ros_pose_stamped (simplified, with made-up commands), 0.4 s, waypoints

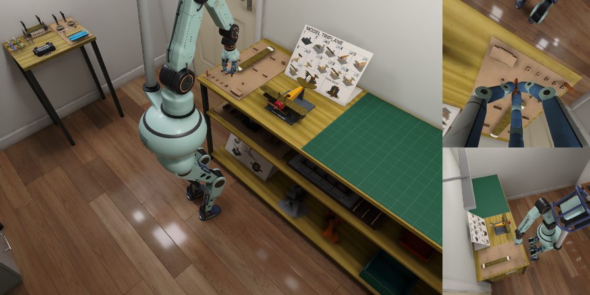R 331 126 932, 6 4 -100, -19 98 3, 5, tips 0 -11 147, 9 5 147, -9 6 146. Base. Camera -410 -1110 2016, 30 57 -77, 86 -51 -4
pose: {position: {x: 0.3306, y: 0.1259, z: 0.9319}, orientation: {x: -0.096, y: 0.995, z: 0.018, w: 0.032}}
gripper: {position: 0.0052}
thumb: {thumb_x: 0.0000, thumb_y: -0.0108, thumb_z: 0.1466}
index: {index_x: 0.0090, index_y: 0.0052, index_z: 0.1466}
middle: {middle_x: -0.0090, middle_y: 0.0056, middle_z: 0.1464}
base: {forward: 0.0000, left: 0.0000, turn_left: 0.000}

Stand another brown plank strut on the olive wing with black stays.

pose: {position: {x: 0.3549, y: 0.0389, z: 0.9630}, orientation: {x: -0.087, y: 0.993, z: 0.027, w: 0.076}}
gripper: {position: 0.0000}
thumb: {thumb_x: 0.0000, thumb_y: -0.0053, thumb_z: 0.1440}
index: {index_x: 0.0033, index_y: 0.0009, index_z: 0.1434}
middle: {middle_x: -0.0043, middle_y: 0.0029, middle_z: 0.1435}
base: {forward: -0.0007, left: 0.0000, turn_left: 0.000}
